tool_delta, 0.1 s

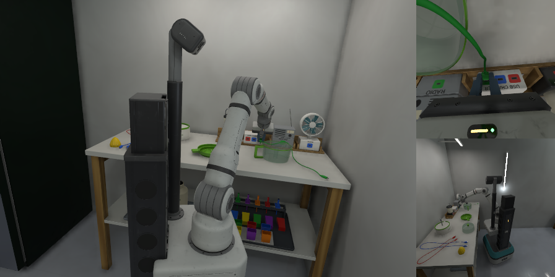R 326 398 1314, 9 86 51, -98 0 18, 15. Base. Camera 452, 2 30 95, 100 -6 0

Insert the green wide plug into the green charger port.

R495500504500500500491 B500500500
